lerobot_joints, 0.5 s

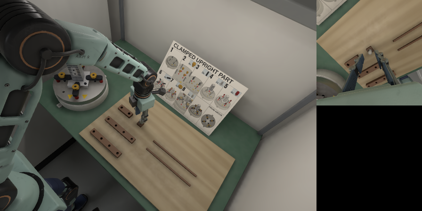R joints -1 37 -6 103 6 40 10, 525 -29 96, 0 1 -100, -32 -95 -1, 42. Torso joints 440. Base. Camera 203 -291 821, 48 27 -83, 64 -76 12
{"j1.pos": -1.0, "j2.pos": 37.1, "j3.pos": -6.0, "j4.pos": 103.1, "j5.pos": 6.3, "j6.pos": 39.9, "j7.pos": 9.9, "grip.pos": 30, "t1.pos": 439.8, "forward.pos": 0.0, "left.pos": 0.0, "turn_left.pos": 0.0}

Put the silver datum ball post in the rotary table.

{"j1.pos": -0.6, "j2.pos": 42.3, "j3.pos": -5.7, "j4.pos": 102.9, "j5.pos": 6.6, "j6.pos": 34.9, "j7.pos": 9.5, "grip.pos": 30, "t1.pos": 439.9, "forward.pos": 0.0, "left.pos": 0.0, "turn_left.pos": 0.0}
